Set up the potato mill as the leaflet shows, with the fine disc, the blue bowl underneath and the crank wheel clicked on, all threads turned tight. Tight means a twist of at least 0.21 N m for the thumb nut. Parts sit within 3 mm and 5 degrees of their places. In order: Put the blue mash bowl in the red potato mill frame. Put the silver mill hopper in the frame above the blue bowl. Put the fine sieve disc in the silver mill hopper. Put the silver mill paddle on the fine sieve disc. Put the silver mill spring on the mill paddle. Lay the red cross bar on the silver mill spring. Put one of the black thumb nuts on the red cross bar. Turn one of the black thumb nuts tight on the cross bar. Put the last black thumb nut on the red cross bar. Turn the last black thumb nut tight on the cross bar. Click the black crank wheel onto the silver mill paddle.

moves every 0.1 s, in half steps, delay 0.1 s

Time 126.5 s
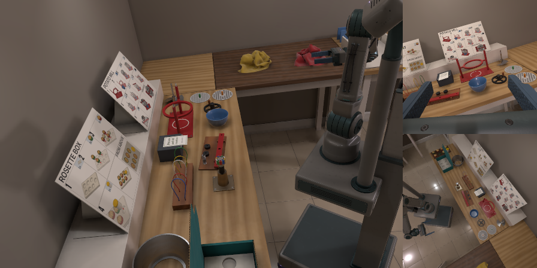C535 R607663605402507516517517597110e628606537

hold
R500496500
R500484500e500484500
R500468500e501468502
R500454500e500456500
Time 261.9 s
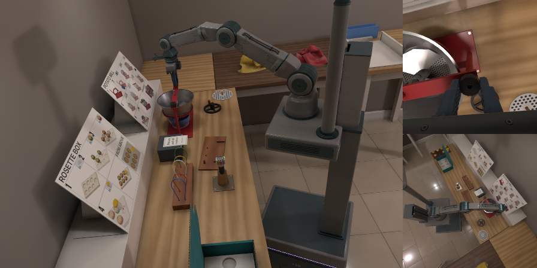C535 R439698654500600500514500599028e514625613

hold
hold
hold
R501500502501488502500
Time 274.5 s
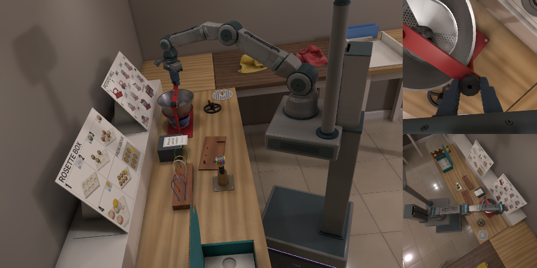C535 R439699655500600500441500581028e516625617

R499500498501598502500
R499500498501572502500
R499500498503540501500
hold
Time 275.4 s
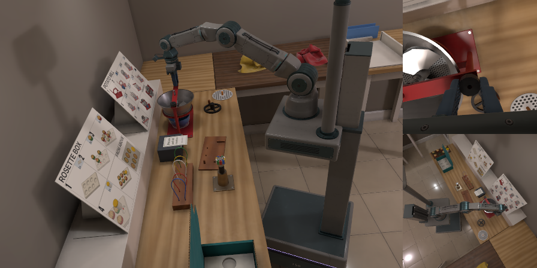C535 R439699654500600500514500599028e514625613

R500500500500496500500
R502500499500476500500
R501500502500450500500e508498514
R500500500500416500500
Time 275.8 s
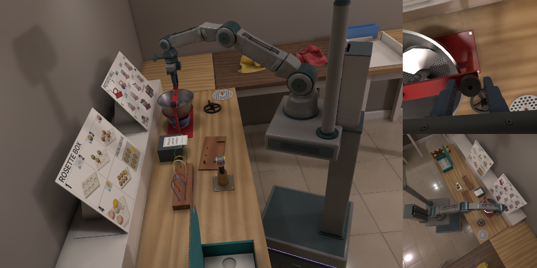C535 R439699654500600500508500600039e514625613

R501500502500392500500
R500500500500380500500
R500500500500378500500
R500500500499378498500
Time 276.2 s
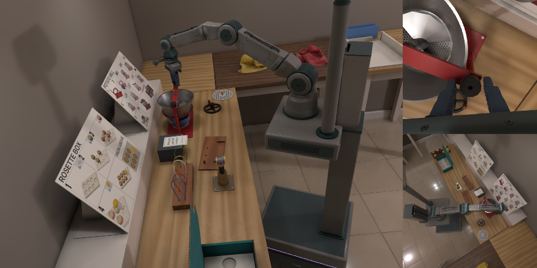C535 R439699654500600500442500581039e516625617

R500500500499378498500
R500500500500378500500e510506522
R500500500500376500500
R500500500500376500500
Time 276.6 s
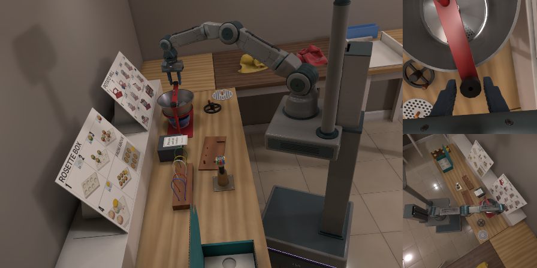C535 R438699654500600500400500508039e518626620

R499500498499378498500
R502500499499378498500
R500500500500378500500
R500500500500378500500e510508522
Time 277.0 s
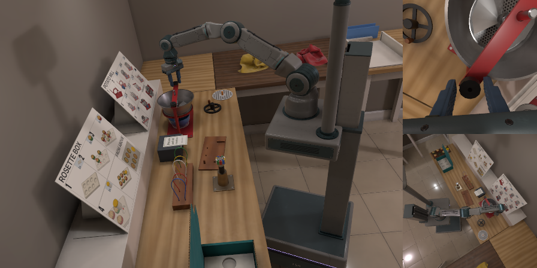C535 R438699654500600500430500429039e520627624

R500500500500378500500
R500500500499378498500
R501500497499378498500
R499500498500378500500
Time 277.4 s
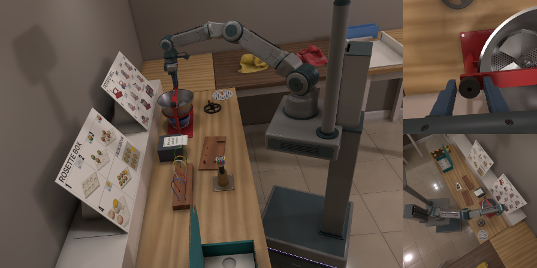C535 R439699654500600500509500400039e521629628

R500500500500376500500
R500500500500376500500e508514518
R500500500500378500500
R501500502500378500500
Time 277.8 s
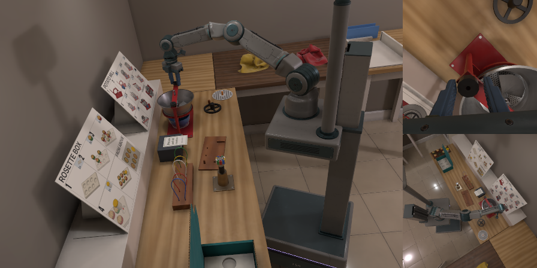C535 R438699654500600500583500444039e523631630

R500498500500382500500
R500500500500402500500
R500502500500428500500
R500500500500460500500
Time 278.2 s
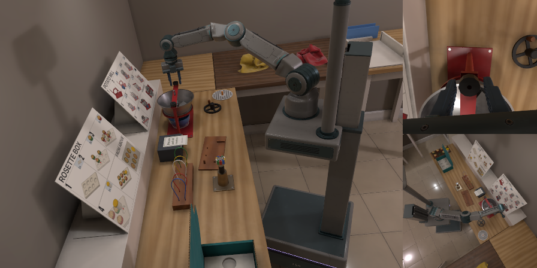C535 R438699654500600500598500520039e524633633

R500500500500486500461
hold
hold
R502500499500500500500
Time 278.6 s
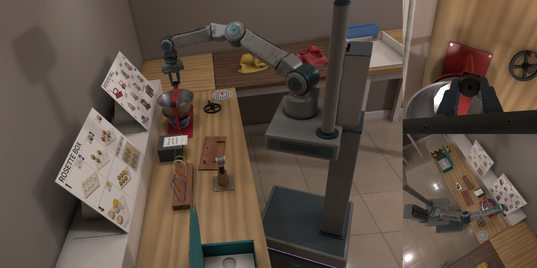C535 R438699654500600500593500537028e524634633

R502500499500504500500
R502500499500524500500
R502500499500550500500
R502500499500584500500e497496495
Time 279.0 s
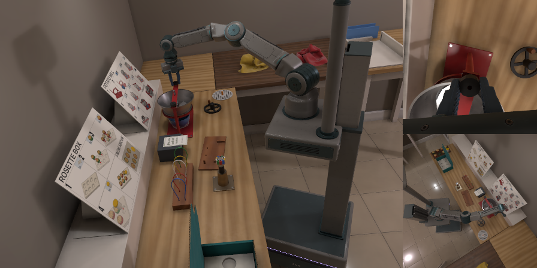C535 R438699654500600500596500527028e524633633

R502500499500610500500
R502500499500622500500
R503500501500624500500
R503500501500624500500
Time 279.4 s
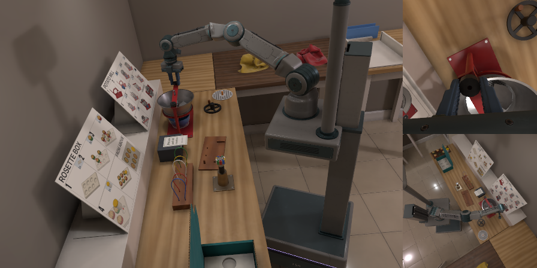C535 R438699654500600500589500454028e523632631

R504500500500624500500e498488489
R504500500502624499500
R504500500502624499500
R506500499502624499500
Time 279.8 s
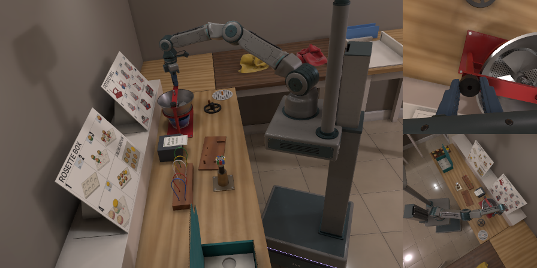C535 R438699654500600500522500402028e521630628

R505500497502626499500
R505500497502626499500
R505500497502624499500e496490486
R505500497502624499500
